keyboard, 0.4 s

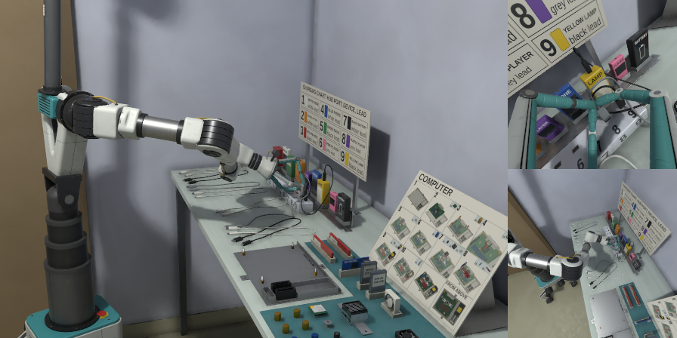R 212 721 2014, 91 40 -3, -36 78 -51, 1, tips 0 0 167, 10 6 167, -8 5 167. Base. Camera 796, 0 31 95, 100 -1 0

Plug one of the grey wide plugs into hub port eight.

> f4 x1
